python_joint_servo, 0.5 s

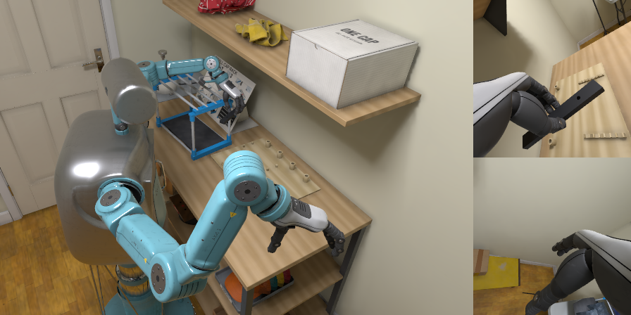R joints 113 62 -38 75 62 -115 8, 439 -514 554, 9 -1 -100, 98 -17 9, 96, tips 15 -12 123, 21 106 124, 4 106 125. L joints 100 88 -86 96 114 -63 -35, 454 441 279, 7 -6 -100, -77 63 -9, 19, tips 15 -28 125, 21 -61 126, 5 -62 125. Torso joints 358. Base. Camera 223 -934 1122, 14 77 -62, 99 -15 4
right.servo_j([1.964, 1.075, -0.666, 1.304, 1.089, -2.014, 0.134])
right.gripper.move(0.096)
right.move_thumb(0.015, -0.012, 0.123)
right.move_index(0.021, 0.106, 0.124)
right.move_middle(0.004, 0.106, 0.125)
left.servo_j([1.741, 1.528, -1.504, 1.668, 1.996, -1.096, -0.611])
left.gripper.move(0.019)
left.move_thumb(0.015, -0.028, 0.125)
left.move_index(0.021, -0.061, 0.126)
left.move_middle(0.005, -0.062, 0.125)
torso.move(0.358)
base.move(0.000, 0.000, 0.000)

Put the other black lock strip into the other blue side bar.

right.servo_j([1.972, 1.071, -0.668, 1.299, 1.085, -2.017, 0.131])
left.servo_j([1.773, 1.639, -1.420, 1.456, 2.199, -1.507, -1.074])
left.gripper.move(0.004)
left.move_thumb(0.018, -0.050, 0.118)
left.move_index(0.020, -0.046, 0.120)
left.move_middle(0.005, -0.057, 0.123)
torso.move(0.356)
